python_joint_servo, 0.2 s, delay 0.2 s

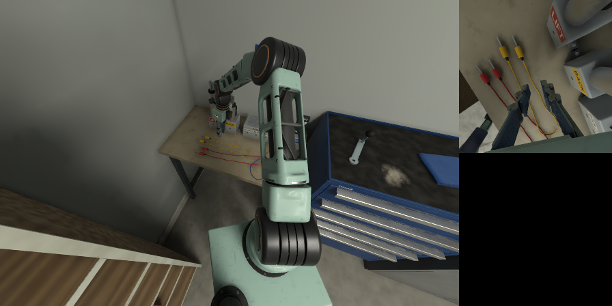R joints 13 51 24 83 -20 47 -33, 624 43 85, 6 7 -100, 75 -67 0, 28. Torso joints 385. Camera -7 120 713, 60 -12 -79, -20 -98 0
arm.servo_j([0.221, 0.897, 0.411, 1.441, -0.352, 0.818, -0.569])
arm.gripper.move(0.028)
torso.move(0.385)

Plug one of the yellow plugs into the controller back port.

arm.servo_j([0.078, 1.051, 0.447, 1.145, -0.388, 0.970, -0.678])
